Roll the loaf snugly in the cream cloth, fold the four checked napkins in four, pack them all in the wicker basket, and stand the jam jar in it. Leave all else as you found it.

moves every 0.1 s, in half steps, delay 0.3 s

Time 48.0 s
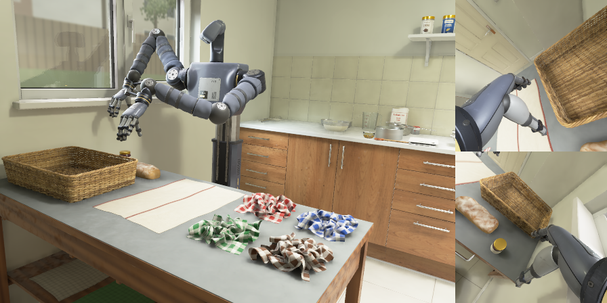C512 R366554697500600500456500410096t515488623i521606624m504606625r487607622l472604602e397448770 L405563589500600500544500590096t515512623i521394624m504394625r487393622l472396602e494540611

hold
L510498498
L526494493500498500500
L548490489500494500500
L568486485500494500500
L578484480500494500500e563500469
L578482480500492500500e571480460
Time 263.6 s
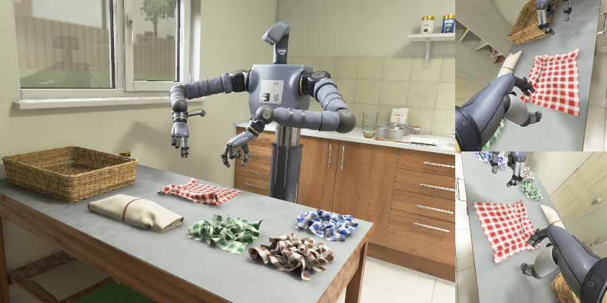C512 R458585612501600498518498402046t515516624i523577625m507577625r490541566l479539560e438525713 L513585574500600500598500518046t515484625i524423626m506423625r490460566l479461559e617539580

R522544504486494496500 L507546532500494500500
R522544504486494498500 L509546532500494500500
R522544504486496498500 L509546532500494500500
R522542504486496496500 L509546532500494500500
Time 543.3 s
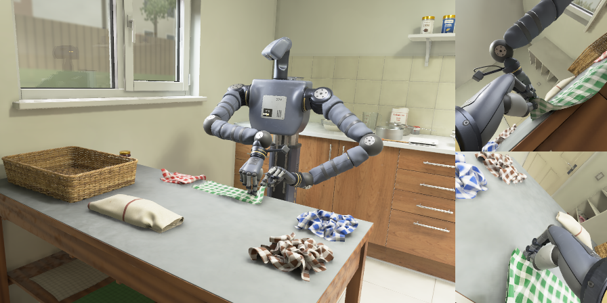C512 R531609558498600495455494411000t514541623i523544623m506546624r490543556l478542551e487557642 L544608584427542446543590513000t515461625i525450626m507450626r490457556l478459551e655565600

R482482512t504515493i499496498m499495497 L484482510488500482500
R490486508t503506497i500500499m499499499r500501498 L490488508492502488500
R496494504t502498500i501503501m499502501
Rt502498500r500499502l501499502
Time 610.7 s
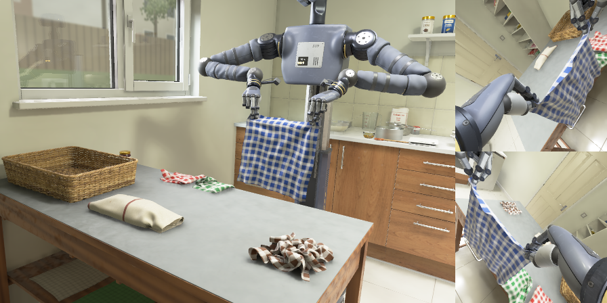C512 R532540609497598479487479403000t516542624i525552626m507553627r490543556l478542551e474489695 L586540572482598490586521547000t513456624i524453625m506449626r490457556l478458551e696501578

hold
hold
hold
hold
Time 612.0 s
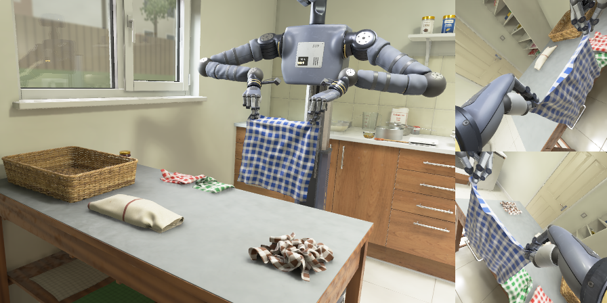C512 R532540609497598479487479403000t516542624i525552626m507553627r490543556l478542551e475490695 L586539572482598490586521547000t513456624i524453625m506449626r490457556l478458551e696501578

R506500498 L506486498
R504500498 L504490498
hold
hold
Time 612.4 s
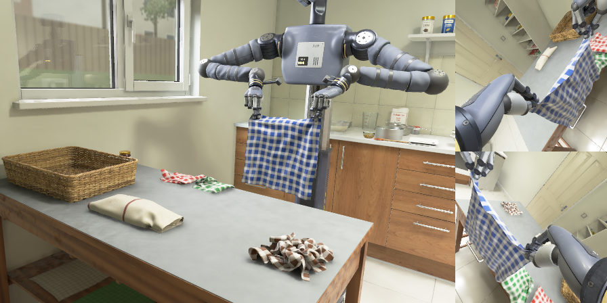C512 R534540608497598479487479403000t516542624i525552626m507553627r490543556l478542551e475491693 L588536572482598490586521547000t513456624i524453625m506449626r490457556l478458551e698498577

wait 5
R500504500 L502502500
R500510500e500510500 L502510500e502508500
R500520500e498520500 L500522500e502520500
R500530500e498530500 L500530500e502530500
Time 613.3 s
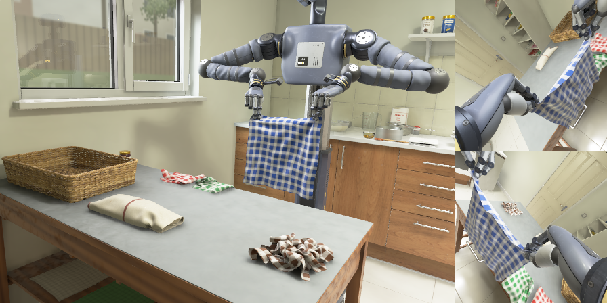C512 R535540608497598479487479403000t516542624i525552626m507553627r490543556l478542551e475492692 L588535572482598490586521546000t513456624i524453625m506449626r490457556l478458551e698497577

R500538500e500536502 L500538498e502536500
R500548500e500542502 L500546500e502540502
R500546500e500540502 L500544500e502540502
R500540502e500538502 L500540500e502538500
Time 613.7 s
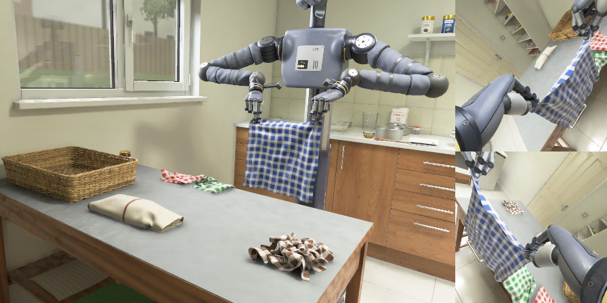C512 R535546608497598479487479403000t516542624i525552626m507553627r490543556l478542551e475496692 L588540572482598490586521546000t513456624i524453625m506449626r490457556l478458551e698501577

R500536502500500500500e500536502 L500538500e502536500
R500536500e498536502 L500536500e502536500
R498534500e498536500 L502534500e502534500
R498538500e498538500 L502538500e502538500
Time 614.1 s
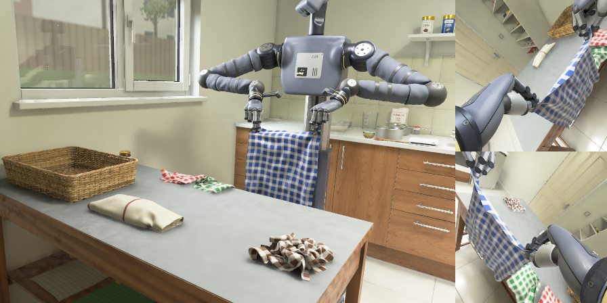C512 R535554608497598479487479403000t516542624i525552626m507553627r490543556l478542551e476504692 L588549571482598490586521546000t513456624i524453625m506449626r490457556l478458551e698510577

R500538500e498540500 L500538500e502538500
R500536500e500538500 L500536500e500538500
R500536500e500536500 L500536500e502536500
R500534500e498534500 L500534500e502534498
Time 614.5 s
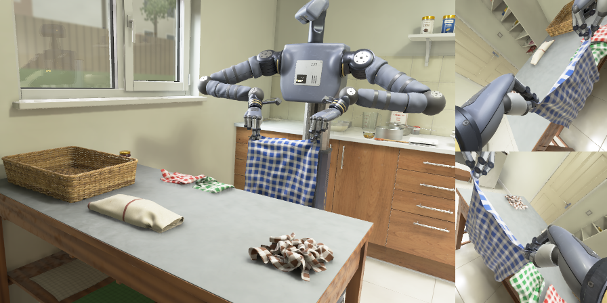C512 R535562608497598479487479403000t516542624i525552626m507553627r490543556l478542551e475512693 L588557572482598490586521546000t513456624i524453625m506449626r490457556l478458551e698518577

R500534500e498536500 L500534500e502534498
R500536500e500538500 L500536500e502536500
R500538502e500536500 L500538500e502536500
R500538500e500536500 L500536500e502536500
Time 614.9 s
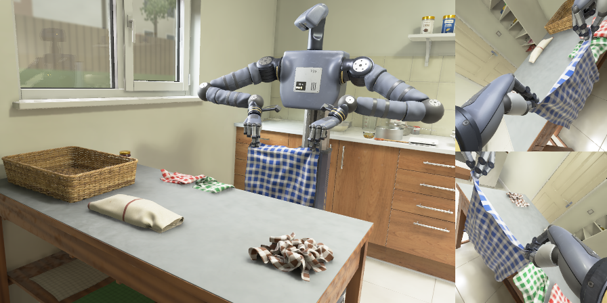C512 R535570608497598479487479403000t516542624i525552626m507553627r490543556l478542551e475520692 L588565571482598490586521546000t513456624i524453625m506449626r490457556l478458551e698526577

R498532500e498534500 L502532500e502534500
R500536500e498536500 L502536500e502536500
R500536500e500538500 L500538500e502536500
R500536500e500536500 L500536500e500536500
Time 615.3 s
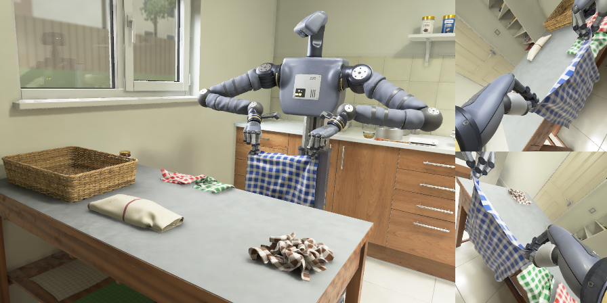C512 R535579608497598479487479403000t516542624i525552626m507553627r490543556l478542551e476528692 L588573571482598490586521546000t513456624i524453625m506449626r490457556l478458551e698534577

R500536502e500536502 L500534500e502536500
R500538502e500538502 L500536500e502536500
R498536500e500536500 L500536500e502536500
R498534500e498534500 L500534500e502534498
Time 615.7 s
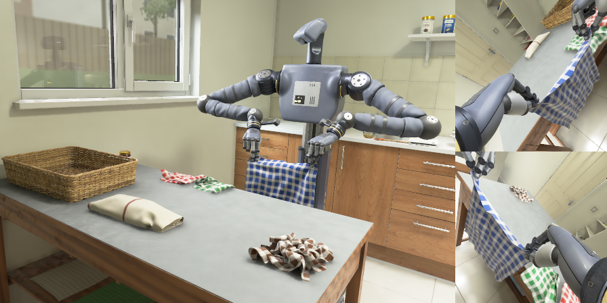C512 R535587608497598479487479403000t516542624i525552626m507553627r490543556l478542551e475536692 L588582571482598490586521547000t513456624i524453625m506449626r490457556l478458551e698542577

R500534500e498536500 L500536500e502536498
R500536500e500538500 L502536500e502536500
R500536500e500538500 L502536500e502536500
R500530500e498534498 L500530500e502534498
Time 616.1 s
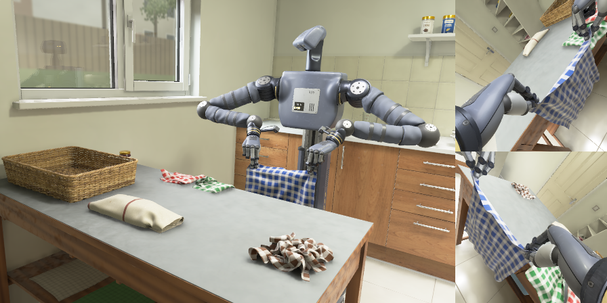C512 R535595608497598479487479403000t516542624i525552626m507553627r490543556l478542551e475544693 L588589571482598490586521546000t513456624i524453625m506449626r490457556l478458551e698550577

R500520500e496528498 L500520500e500528496
R500512500e498516500 L500510500e500518496
R500504502 Le502504498
hold
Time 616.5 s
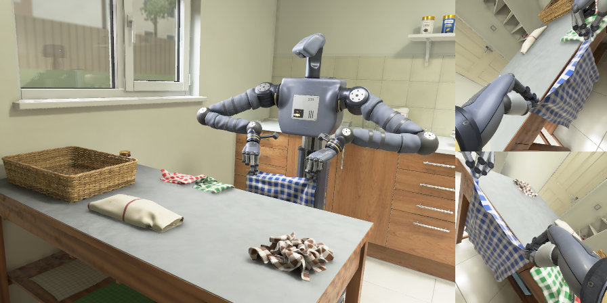C512 R535602608497598479487479403000t516542624i525552626m507553627r490543556l478542551e475552692 L588597571482598490586521547000t513456624i524453625m506449626r490457556l478458551e698558577

hold
hold
hold
R494502492 L494504490500498502500
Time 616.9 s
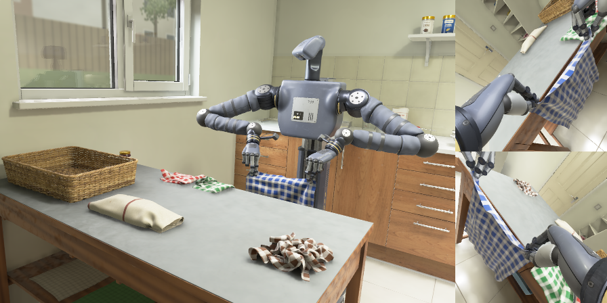C512 R535603608497598479487479403000t516542624i525552626m507553627r490543556l478542551e475554692 L588597572482598490586521546000t513456624i524453625m506449626r490457556l478458551e698560577

R488502484500502500500 L488508478
R481502476498504500500 L479512466500496502500
R477502468496506500500 L475514457498496502500
R475502467496508500500 L473514453498494502500
R475504467496506502500 L471514453498494504500
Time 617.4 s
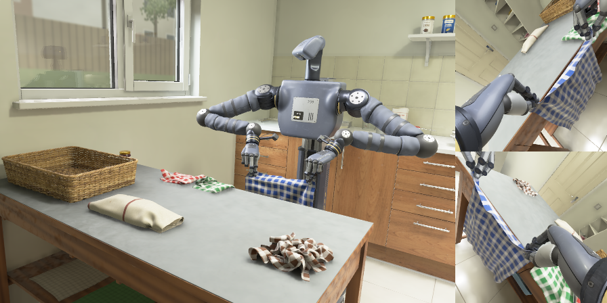C512 R533603607497598479487479403000t516542624i525552626m507553627r490543556l478542551e475554692 L587598569481598490585521547000t513456624i524453625m506449626r490457556l478458551e697560577

R473504467496506502500 L471514453498494504500
R473502467498506500500 L473514453498494502500
R473500465498506500500e498494482 L473512453498496502500
R473500465 L473508455498498502500
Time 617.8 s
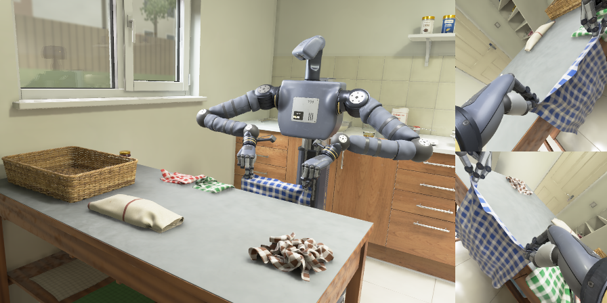C512 R529603601496597477483477404000t516542624i525552626m507553627r490543556l478542551e475555690 L581601561480597489583523550000t513456624i524453625m506449626r490457556l478458551e692565575

R471500465 L475502457498498502500
R471500463 L475498459
R471498463 L475498459
R471498463 L475498459
